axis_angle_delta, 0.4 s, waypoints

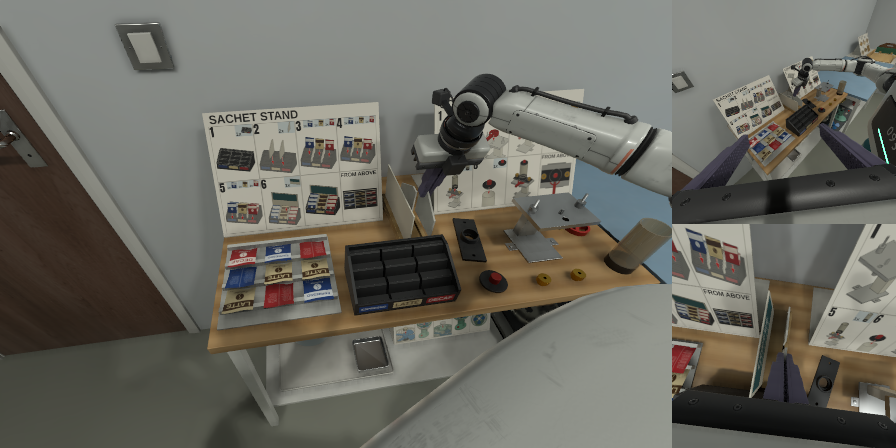R 495 -520 138, 32 -14 -94, -41 -91 0, 3. L 333 82 462, 34 -78 -53, -90 -43 7, 128. Base. Camera 139 -44 570, 60 -39 -70, -54 -84 0

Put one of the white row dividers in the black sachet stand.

right position: -0.7 1.8 7.2; rotation: 0.42 0.88 0.21 0.2; gripper: 0.0
left position: 0.0 0.0 0.0
base: 0.0 0.0 0.0
